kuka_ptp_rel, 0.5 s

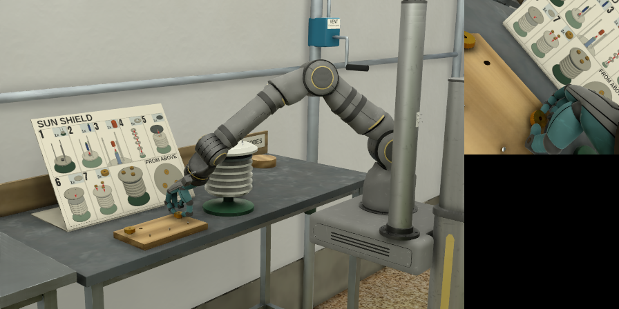R joints -45 41 12 88 -59 42 93, 434 392 860, -1 0 -100, 100 4 -1, 12, tips 14 20 90, 15 54 91, 6 36 62. Torso joints 516. Base. Camera -687 1350 1355, 68 -70 -22, -72 -70 0

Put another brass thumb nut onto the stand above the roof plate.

PTP_REL {A1 1.32, A2 -5.00, A3 1.83, A4 1.59, A5 1.95, A6 1.11, A7 -4.99}
GRIP(0.0)
SET_thumb({thumb_x 0.1, thumb_y 4.5, thumb_z -0.9})
SET_index({index_x 0.4, index_y -3.5, index_z -1.3})
SET_middle({middle_x 0.0, middle_y 0.1, middle_z -4.2})
